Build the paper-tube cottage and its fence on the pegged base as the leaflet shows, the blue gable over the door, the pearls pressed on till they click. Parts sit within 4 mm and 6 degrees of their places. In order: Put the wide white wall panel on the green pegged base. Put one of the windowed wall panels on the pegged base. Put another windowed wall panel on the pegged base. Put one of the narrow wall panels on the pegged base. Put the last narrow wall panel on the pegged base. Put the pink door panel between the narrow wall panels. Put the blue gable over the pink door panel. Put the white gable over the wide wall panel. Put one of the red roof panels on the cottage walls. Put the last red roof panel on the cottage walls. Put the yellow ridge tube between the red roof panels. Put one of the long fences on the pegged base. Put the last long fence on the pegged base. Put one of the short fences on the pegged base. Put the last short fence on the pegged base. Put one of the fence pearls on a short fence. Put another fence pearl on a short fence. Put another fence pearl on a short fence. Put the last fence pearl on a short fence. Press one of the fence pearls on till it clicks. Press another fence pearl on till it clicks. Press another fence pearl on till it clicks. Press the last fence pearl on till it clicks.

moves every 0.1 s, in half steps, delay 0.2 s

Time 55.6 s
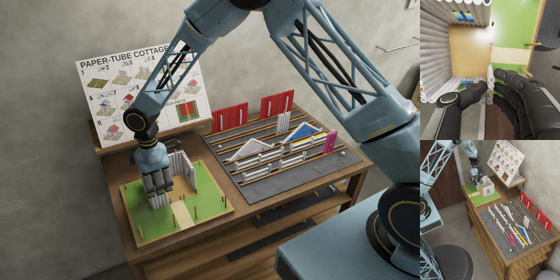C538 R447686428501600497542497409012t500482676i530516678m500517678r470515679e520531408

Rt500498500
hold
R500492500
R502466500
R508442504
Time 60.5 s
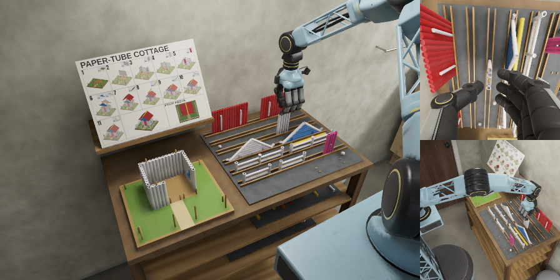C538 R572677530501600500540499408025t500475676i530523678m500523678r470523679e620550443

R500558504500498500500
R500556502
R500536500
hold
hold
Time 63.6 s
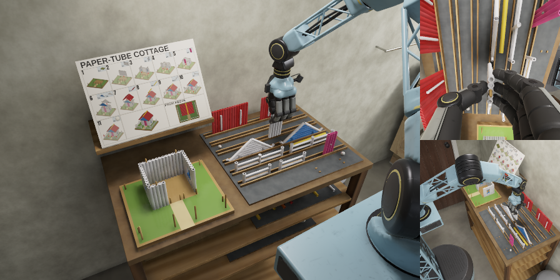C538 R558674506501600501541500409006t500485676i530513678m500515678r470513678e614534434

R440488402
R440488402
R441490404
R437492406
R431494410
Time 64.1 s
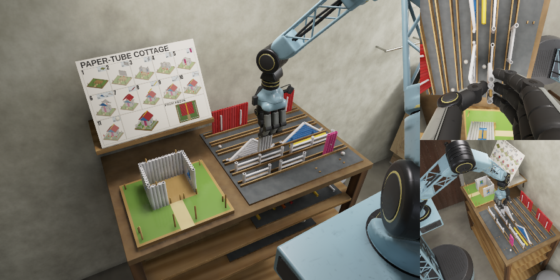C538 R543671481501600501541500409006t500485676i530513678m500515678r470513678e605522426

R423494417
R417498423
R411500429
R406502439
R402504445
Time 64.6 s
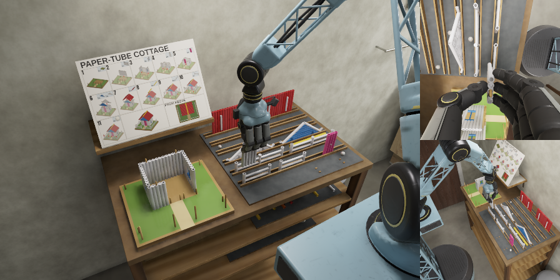C538 R527670460501600501541500409006t500485676i530513678m500515678r470513678e592515421

R398506452
R394508458498500502500
R393508464
R393510466
R397510466
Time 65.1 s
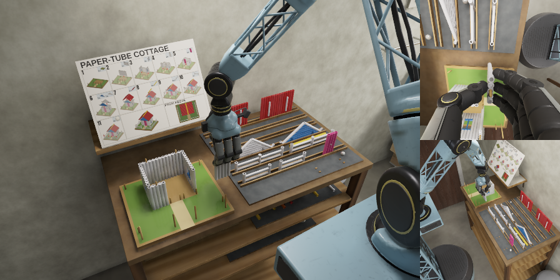C538 R502671446501600500540500409006t500485676i530513678m500515678r470513678e573517421

R405510467
R431516478
R462526487
R488524494
R498512500
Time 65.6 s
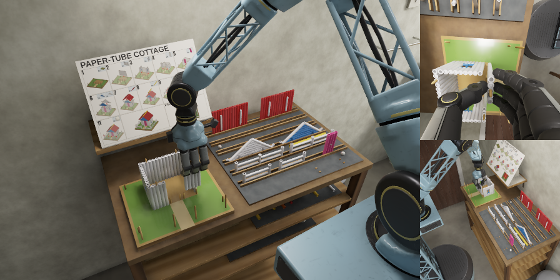C538 R474674437500600499540499409006t500485676i530513678m500515678r470513678e555524423

hold
hold
hold
R500502502
R498504506498500498500
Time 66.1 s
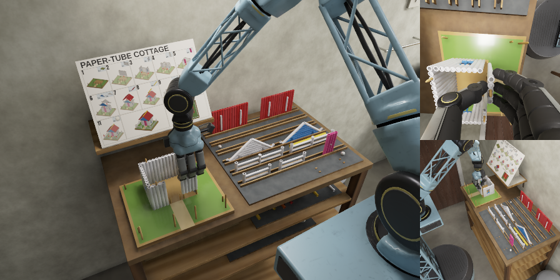C538 R473677437500600499540500409006t500485676i530513678m500515678r470513678e553526424

R498506510
R498506512498500498500
R500506510498500498500
R500508506
R498510502
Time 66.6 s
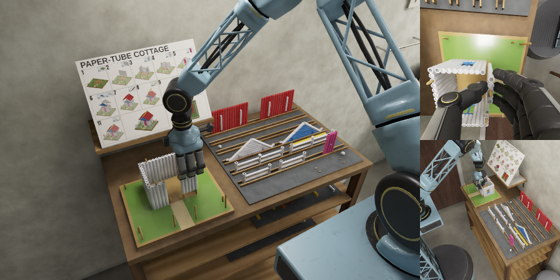C538 R472678438501600498540498409006t500485676i530513678m500515678r470513678e553528426

R500512500
R500512500
R500512500
R500512500
R500512500
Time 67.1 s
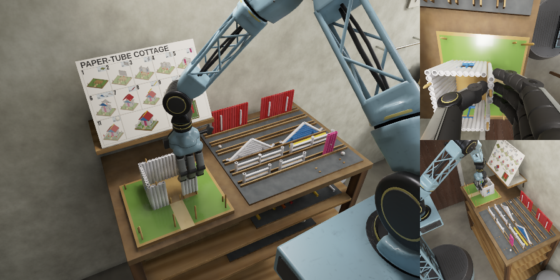C538 R472681439501600497540497409006t500485676i530513678m500515678r470513678e552530427

R500512500
R500512500
R502512498
R502512500
R500512500
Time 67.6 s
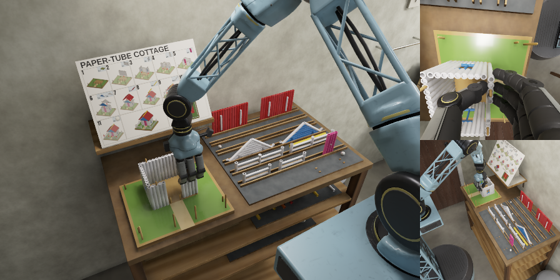C538 R472684439501600498540497409006t500485676i530513678m500515678r470513678e550532428

R498510500
hold
R500500500
hold
R502500500
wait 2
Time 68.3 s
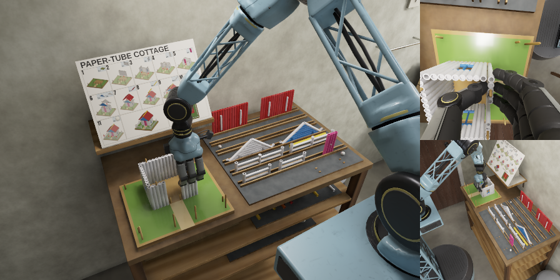C538 R472686439501600498540497409006t500485676i530513678m500515678r470513678e549533429

hold
Rt500510496i500495498m500495498r500494497
Rt500503499i500498500m500498500r500498500
Rt500499500i500501500m500501500r500501500
hold
Rt500499500m500501500r500501500
Ri500501500m500501500r500501500
Rt500497500i500503500m500503500r500503500
Rt500493500i500508500m500507500r500509500
Rt500489500i500510500m500510500r500511500
hold
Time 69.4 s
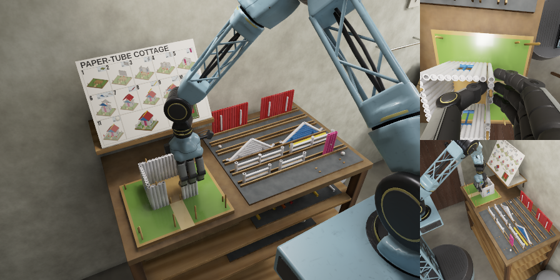C538 R472686439501600498540497409011t500483676i530516678m500517678r470515678e550533429

Ri500505500m500504500
hold
R500496500
R502472502
R506448504
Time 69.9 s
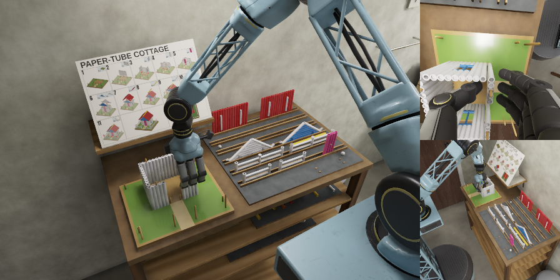C538 R472686439501600498540497409031t500472676i530526678m500526678r470526678e549533429

R524444509498500500500
R549458518
R577478531
R597490537496500498500
R605498538
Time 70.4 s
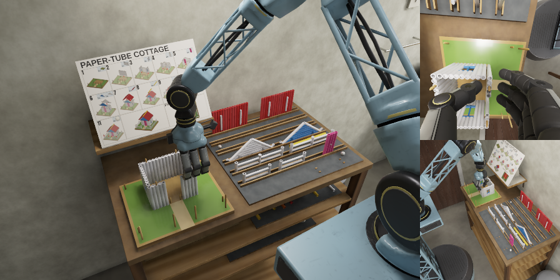C538 R477677441501600497541497409031t500472676i530526678m500526678r470526679e557527426

R606502542496500498500
R606502542
R605502540496500498500
R605500540
R603502540
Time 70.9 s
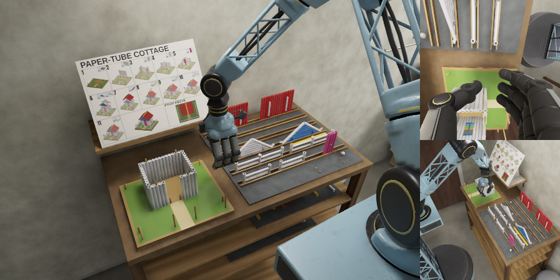C538 R503676451502600495540494409031t500472676i530526678m500526678r470526679e576523428

R604502542
R604502542500500498500
R606502544
R606504542498500498500
R606504542
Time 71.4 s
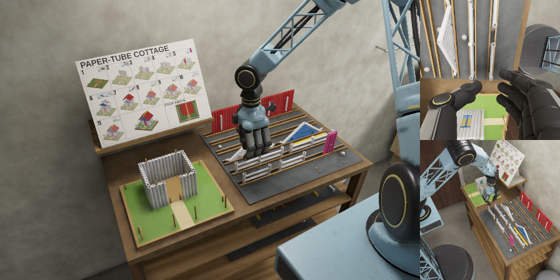C538 R530676461503600493540493409031t500472676i530526678m500526678r470526679e595522427

R604504542
R604502542
R604502542
R606504542500502498500
R606504542
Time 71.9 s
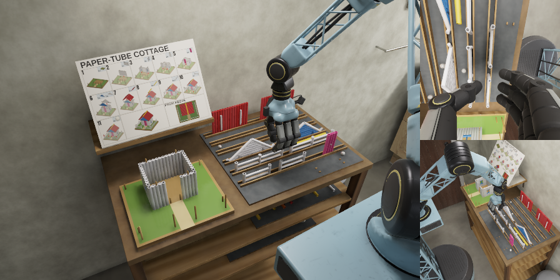C538 R557677472503600492541491409031t500472676i530526678m500526678r470526679e612523425

R604504542
R604502544
R604504544498500498500
R604504542e574532493
R602504542e600550490
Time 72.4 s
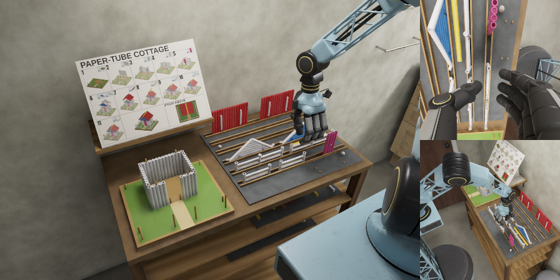C538 R583678483504600492540491409031t500472676i530526678m500526678r470526679e627526423

R601502540e614562486
R583502535e594558487
R559504524e556538490
R528502513
hold
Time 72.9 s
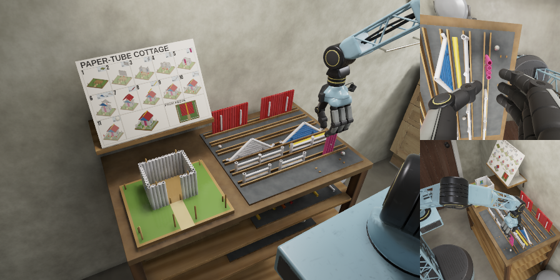C538 R609678493504599490540489409031t500472676i530526678m500526678r470526679e651538420

hold
hold
R500500498
hold
R500500498
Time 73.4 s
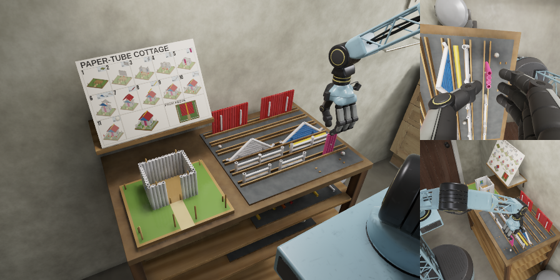C538 R613679494505599490540489409031t500472676i530526678m500526678r470526679e653540420

hold
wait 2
R500524500
R502546500
R502558500
R500548500
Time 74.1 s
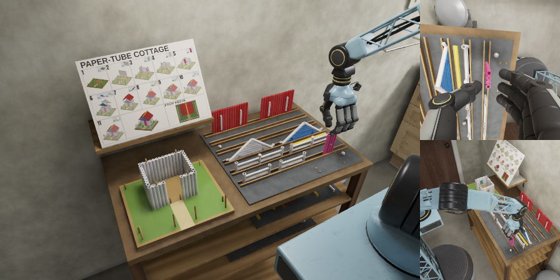C538 R613680494505599490540489409031t500472676i530526678m500526678r470526679e653541420

R498528498
R500510500
hold
hold
hold
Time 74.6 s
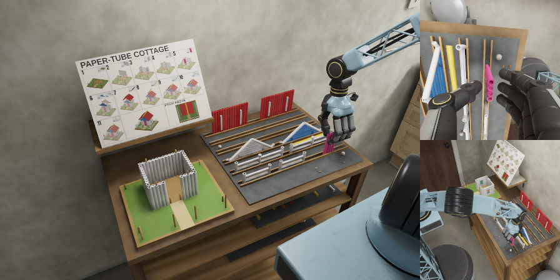C538 R613690494505599490540489409031t500472676i530526678m500526678r470526679e653546424

hold
hold
hold
R500500502
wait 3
Rt500507500i500504500m500493499r500505499
hold
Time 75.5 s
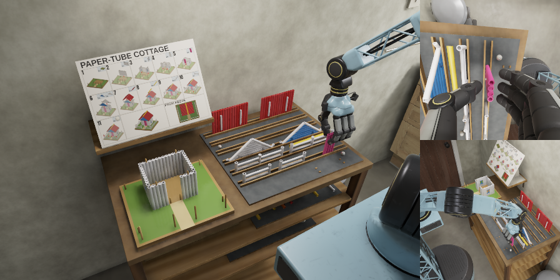C538 R613690494505599490540489409031t500472676i530526678m500526678r470526679e653546424

Rt500508500i500504500m500493499r500504500
Rt500508500m500494499
Rm500494499
Rm500494499
Rm500494499
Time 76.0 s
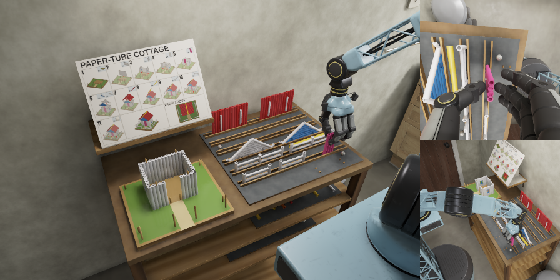C538 R613690494505599490540489409014t500481676i530530678m500518677r470531678e653546424

Rm500493499
Rt500502499m500494498
Rt500503499
Rt500504498m500495498
Rt500505498
R500496498t500506497
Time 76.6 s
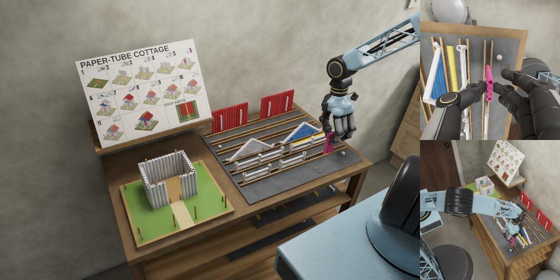C538 R613690494505599490540489409008t500482676i530531678m500513677r470531678e653546424

R498474498
R494452494
R475450483
R455466466e486468487
R432482452e476470495
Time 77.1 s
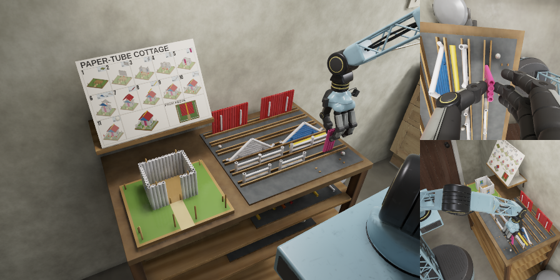C538 R612684494505599491540489409007t500483675i530531678m500514677r470531678e653543422

R418490439e466470499
R410494433
R410496431498500500500
R410496433
R410496433
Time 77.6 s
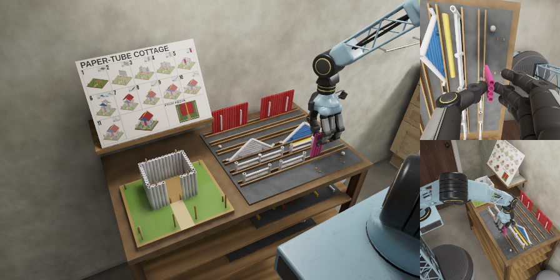C538 R593680480505599491540490409007t500483675i530531678m500514677r470531678e646534420

R410496433
R410496433e452482508
R408496435e450486512
R406496439e446488514
R404496443
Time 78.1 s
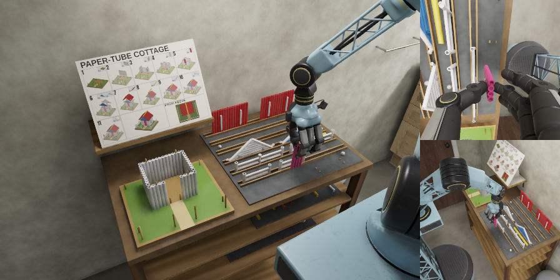C538 R570679463505599491540489409007t500483675i530531678m500514677r470531678e632527422

R402496445
R400496448
R398496452
R396496456
R397496460
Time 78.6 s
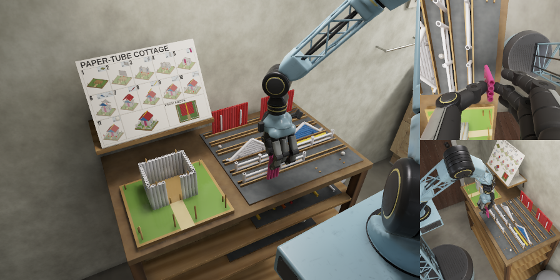C538 R548678450505599491540489409007t500483675i530531678m500514677r470531678e615524426

R397496462e431512520
R395496466
R393498468
R393498472
R391496474
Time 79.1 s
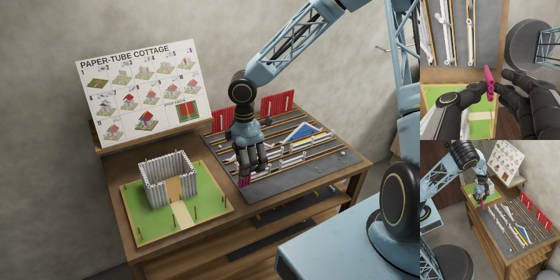C538 R521677440505599491540489409007t500483675i530531678m500514677r470531678e596526431

R393496474
R391498472
R391498474e424526509
R391496474e424528507
R395498476e424528503
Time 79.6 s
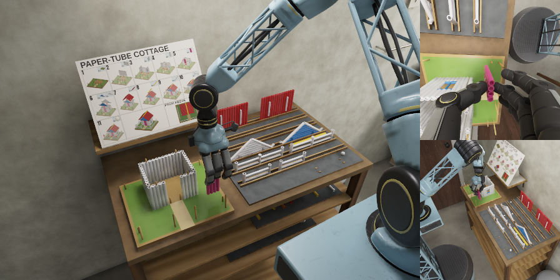C538 R490677433505599490540489409007t500483675i530531678m500514677r470531678e575530434

R399498476e426526499
R409500479e434526498
R434506496e454526504
R462514511
R485512515
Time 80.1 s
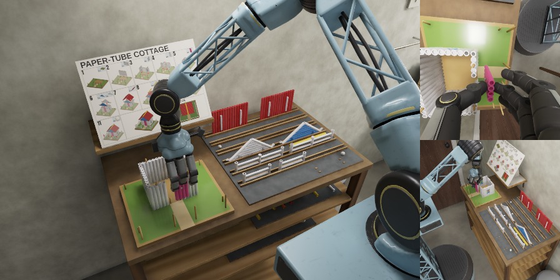C538 R465676427505599490540489409007t500483675i530531678m500514677r470531678e556538434

hold
hold
hold
hold
R498502504
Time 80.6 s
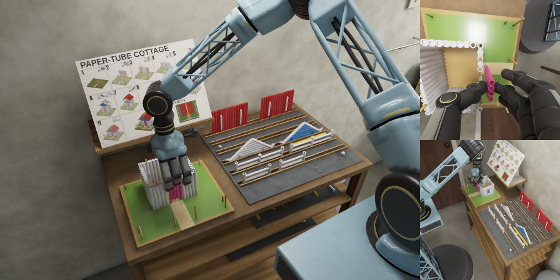C538 R462678429504599490540489409007t500483675i530531678m500514677r470531678e552541436

R496502508
R496502510498498500500
R496502512
R496502512498500500500
R494504510
R496504510
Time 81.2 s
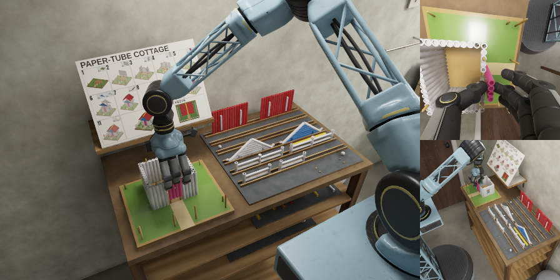C538 R461678430505599490540489409007t500483675i530531678m500514677r470531678e552543437

R496504510498500500500
R496506508
R498510504
R500510500
R500510500
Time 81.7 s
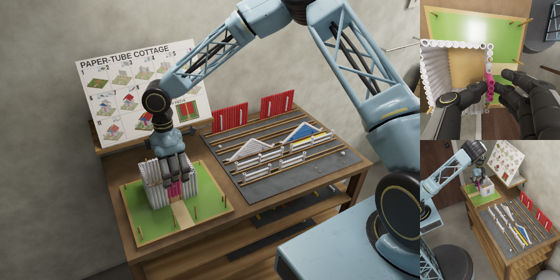C538 R460680433505599488540487409007t500483675i530531678m500514677r470531678e552546438

R500512500
R500512500
R500512500
R500512500
R500512500
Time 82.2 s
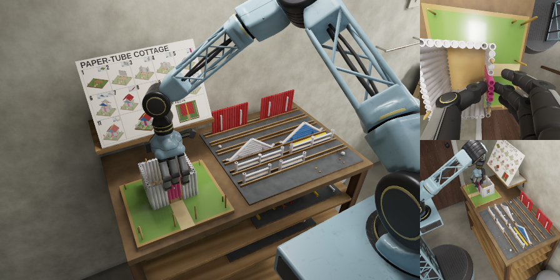C538 R460683434505599488540487409007t500483675i530531678m500514677r470531678e551547439

R500512498
R500510500
R500512500
R500512500
hold
